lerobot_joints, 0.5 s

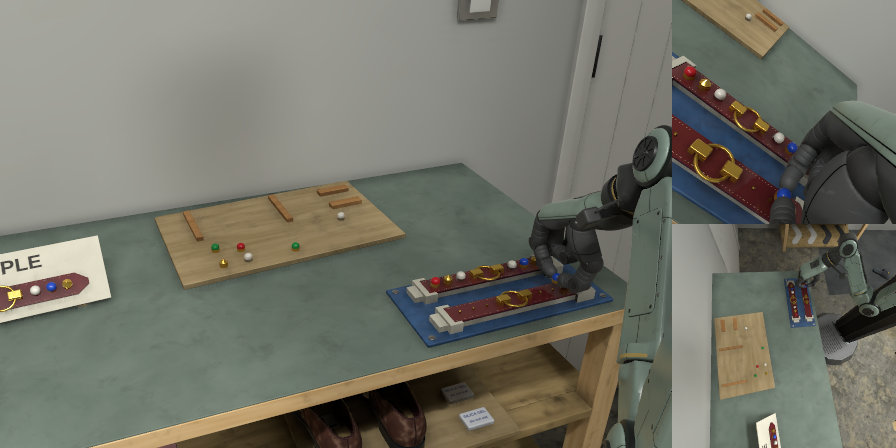R joints 58 2 131 22 -101 -28, 379 -300 883, 0 0 -100, 94 -33 0, 0, tips 22 41 129, 24 68 131, 8 52 85, -13 49 75. Torso joints 598. Base. Camera -10 431 1393, 68 -56 -48, -64 -77 -1
{"j1.pos": 57.6, "j2.pos": 2.1, "j3.pos": 130.8, "j4.pos": 22.4, "j5.pos": -101.4, "j6.pos": -27.6, "grip.pos": 0, "thumb_x.pos": 22.2, "thumb_y.pos": 40.8, "thumb_z.pos": 128.7, "index_x.pos": 24.4, "index_y.pos": 68.2, "index_z.pos": 131.0, "middle_x.pos": 8.2, "middle_y.pos": 52.3, "middle_z.pos": 84.7, "ring_x.pos": -13.3, "ring_y.pos": 48.7, "ring_z.pos": 75.0, "t1.pos": 598.5, "forward.pos": 0.0, "left.pos": 0.0, "turn_left.pos": 0.0}

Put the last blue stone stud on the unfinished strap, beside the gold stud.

{"j1.pos": 57.1, "j2.pos": 0.7, "j3.pos": 129.5, "j4.pos": 22.0, "j5.pos": -98.8, "j6.pos": -28.3, "grip.pos": 0, "thumb_x.pos": 22.3, "thumb_y.pos": 42.5, "thumb_z.pos": 128.1, "index_x.pos": 24.5, "index_y.pos": 66.5, "index_z.pos": 130.3, "middle_x.pos": 8.1, "middle_y.pos": 52.3, "middle_z.pos": 84.2, "ring_x.pos": -13.3, "ring_y.pos": 48.7, "ring_z.pos": 75.1, "t1.pos": 598.5, "forward.pos": 0.1, "left.pos": 0.1, "turn_left.pos": 0.0}
